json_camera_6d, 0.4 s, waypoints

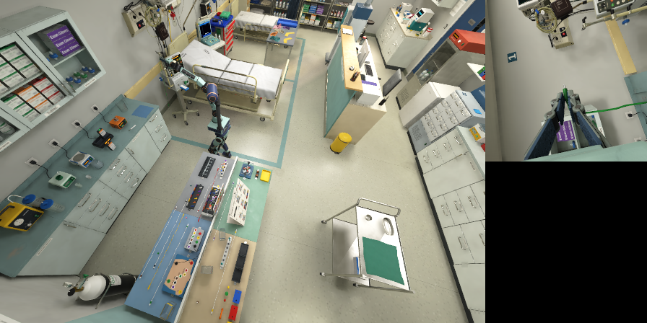R -935 -1184 1970, -79 -53 29, -5 53 84, 10. Base. Camera 2764, 5 -54 -84
{"arm": {"position": [-0.935, -1.184, 1.970], "rotation": [0.607, -0.654, 0.450, -0.050, 0.535, 0.844], "gripper": 0.010}, "base": [0.000, 0.000, 0.000]}

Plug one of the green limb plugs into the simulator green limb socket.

{"arm": {"position": [-0.934, -1.184, 1.970], "rotation": [0.607, -0.654, 0.451, -0.050, 0.535, 0.843], "gripper": 0.000}, "base": [0.000, 0.000, 0.000]}
